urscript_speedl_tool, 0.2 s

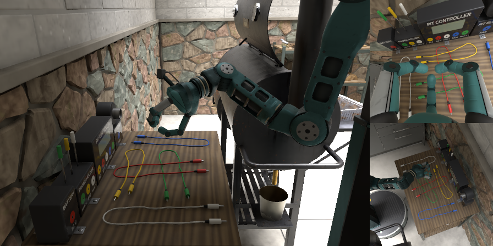R -89 309 741, -71 70 -6, 44 51 74, 16, tips 0 -17 137, 14 8 137, -14 8 137. Base. Camera 1354, -1 37 93, 100 2 0

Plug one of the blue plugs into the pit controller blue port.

speedl(in_tool([0.092, 0.126, 0.061, -0.09, 0.05, 0.53]), a=5)
rq_move(226)
set_thumb([0.000, 0.000, 0.000])
set_index([0.000, 0.000, 0.000])
set_middle([0.000, 0.000, 0.000])
set_base([0.000, 0.000, 0.00])
